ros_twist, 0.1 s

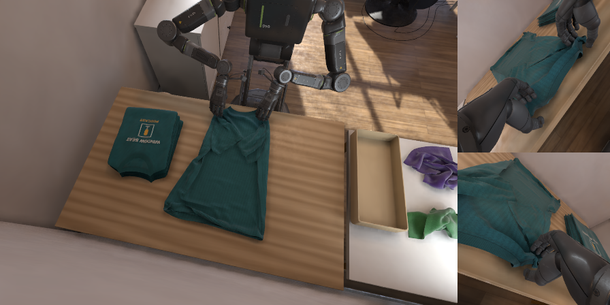R 396 -194 21, 7 0 -100, 100 -7 7, 42, tips 15 18 124, 21 75 125, 4 75 125, -12 76 122, -27 78 109. L 374 15 22, 9 -4 -99, -92 37 -10, 43, tips 15 -18 124, 21 -76 125, 4 -76 125, -12 -76 122, -27 -78 109. Base. Camera 1078 1 1070, -39 -9 -92, -21 98 -1

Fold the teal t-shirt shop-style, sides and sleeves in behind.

right_twist: {linear: {x: -0.003, y: -0.002, z: 0.065}, angular: {x: 0.00, y: 0.00, z: 0.00}}
right_gripper: {position: 0.042}
right_thumb: {thumb_x: 0.000, thumb_y: 0.000, thumb_z: 0.000}
right_index: {index_x: 0.000, index_y: 0.000, index_z: 0.000}
right_middle: {middle_x: 0.000, middle_y: 0.000, middle_z: 0.000}
right_ring: {ring_x: 0.000, ring_y: 0.000, ring_z: 0.000}
right_little: {little_x: 0.000, little_y: 0.000, little_z: 0.000}
left_twist: {linear: {x: -0.008, y: 0.000, z: 0.066}, angular: {x: 0.00, y: 0.00, z: 0.00}}
left_gripper: {position: 0.043}
left_thumb: {thumb_x: 0.000, thumb_y: 0.000, thumb_z: 0.000}
left_index: {index_x: 0.000, index_y: 0.000, index_z: 0.000}
left_middle: {middle_x: 0.000, middle_y: 0.000, middle_z: 0.000}
left_ring: {ring_x: 0.000, ring_y: 0.000, ring_z: 0.000}
left_little: {little_x: 0.000, little_y: 0.000, little_z: 0.000}
cmd_vel: {linear: {x: 0.000, y: 0.000}, angular: {z: 0.00}}
